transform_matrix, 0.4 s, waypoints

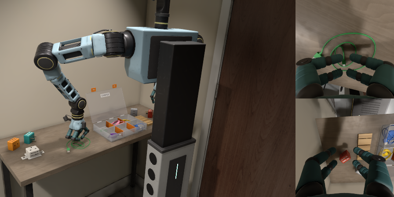R 359 -290 897, 0 0 -100, -10 99 0, 40, tips 19 -28 131, 19 28 131, -19 28 131, -19 -28 131. L 293 301 781, 1 0 -100, 48 -87 0, 11, tips 19 17 107, 19 -11 104, -19 -12 104, -19 11 104. Base. Camera -864 750 1465, 75 -58 -33, -59 -80 8
right matrix: -0.995 -0.101 -0.001 0.359 -0.101 0.995 0.002 -0.290 0.001 0.002 -1.000 0.897; gripper: 0.040; thumb: 0.019 -0.028 0.131; index: 0.019 0.028 0.131; middle: -0.019 0.028 0.131; ring: -0.019 -0.028 0.131
left matrix: 0.875 0.485 0.006 0.293 0.485 -0.875 0.001 0.301 0.006 0.002 -1.000 0.781; gripper: 0.011; thumb: 0.019 0.017 0.107; index: 0.019 -0.011 0.104; middle: -0.019 -0.012 0.104; ring: -0.019 0.011 0.104
base: 0.000 0.000 0.000

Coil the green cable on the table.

right matrix: -0.995 -0.101 -0.001 0.360 -0.101 0.995 0.003 -0.290 0.001 0.003 -1.000 0.896; index: 0.019 0.028 0.132
left matrix: 0.301 0.954 0.002 0.293 0.954 -0.301 0.004 0.301 0.004 0.001 -1.000 0.783; gripper: 0.022; thumb: 0.019 0.019 0.109; index: 0.019 -0.020 0.109; middle: -0.019 -0.020 0.109; ring: -0.019 0.019 0.110
